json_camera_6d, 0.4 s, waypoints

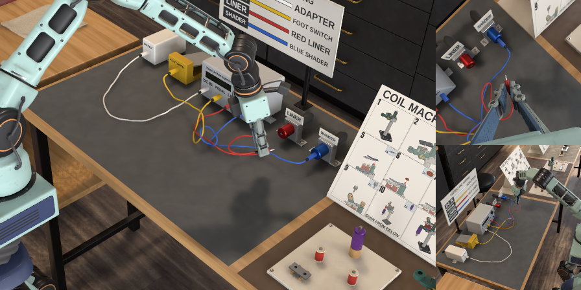R 107 3 1760, 21 72 66, 27 60 -75, 11. Base. Camera 1175, 5 -78 -62
{"arm": {"position": [0.107, 0.003, 1.760], "rotation": [0.940, -0.332, 0.071, 0.270, 0.604, -0.750], "gripper": 0.011}, "base": [0.000, 0.000, 0.000]}

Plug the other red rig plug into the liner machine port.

{"arm": {"position": [0.110, -0.027, 1.821], "rotation": [0.736, -0.572, 0.361, 0.660, 0.490, -0.570], "gripper": 0.000}, "base": [0.000, 0.000, 0.000]}
